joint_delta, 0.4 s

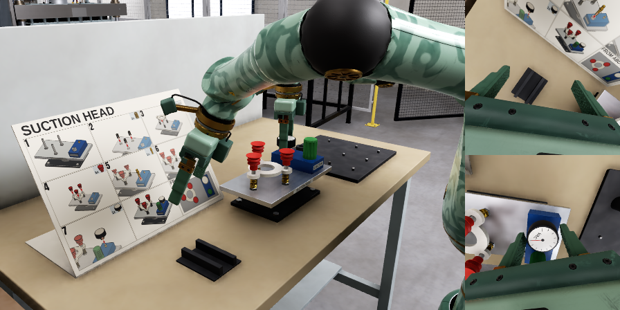R joints 83 4 -71 66 112 -123 -95, 550 -9 124, 0 0 -100, 28 -96 0, 60. L joints -51 121 43 102 -118 65 45, 551 393 153, 37 12 -92, 31 -95 0, 110. Torso joints 312. Base. Camera 75 951 482, 52 -78 -35, -83 -56 0

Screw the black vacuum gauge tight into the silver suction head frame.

R501498500497501499499450 L500500500499500500500500 B500500500
